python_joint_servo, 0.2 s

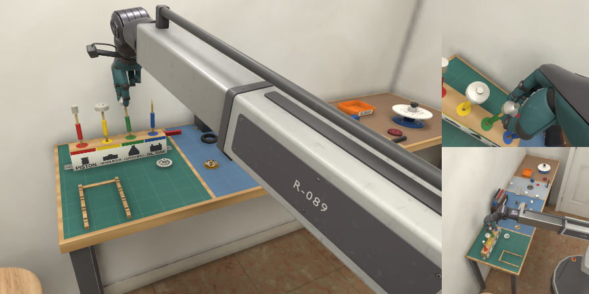R joints -27 100 261 -7 -64 13, 798 382 176, -1 1 -100, 96 27 0, 21, tips 16 26 122, 24 62 123, 6 62 123, -8 29 64, -17 31 56. Torso joints 522. Base. Camera -29 282 475, 86 -18 -48, -18 -98 4
arm.servo_j([-0.478, 1.754, 0.261, -0.126, -1.123, 0.222])
arm.gripper.move(0.021)
arm.move_thumb(0.016, 0.026, 0.122)
arm.move_index(0.024, 0.062, 0.123)
arm.move_middle(0.006, 0.062, 0.123)
arm.move_ring(-0.008, 0.029, 0.064)
arm.move_little(-0.017, 0.031, 0.056)
torso.move(0.522)
base.move(0.000, 0.000, 0.000)

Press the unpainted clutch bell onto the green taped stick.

arm.servo_j([-0.476, 1.752, 0.259, -0.125, -1.120, 0.220])
arm.gripper.move(0.006)
arm.move_thumb(0.018, 0.045, 0.116)
arm.move_index(0.022, 0.053, 0.121)
arm.move_middle(0.006, 0.055, 0.120)
arm.move_ring(-0.008, 0.029, 0.063)
arm.move_little(-0.017, 0.031, 0.057)
